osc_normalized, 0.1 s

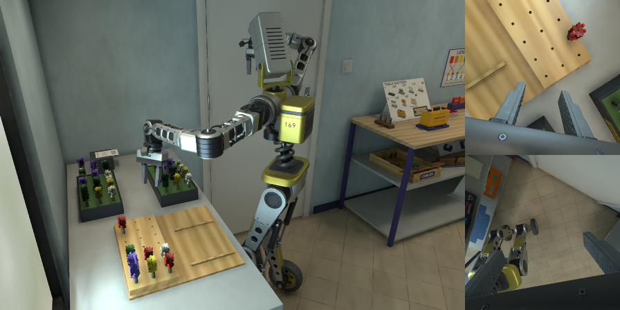R 297 -358 475, 0 0 -100, 0 -100 0, 110. L 339 503 194, -2 26 -97, 100 10 0, 47. Base. Camera -467 1410 839, 41 -81 -41, -89 -45 0

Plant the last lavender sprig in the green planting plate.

[0.000, 0.000, 0.000, 0.000, 0.000, 0.000, -1.00, -0.073, 0.124, -0.014, 0.000, 0.000, 0.000, 0.14, 0.000, 0.000, 0.000]
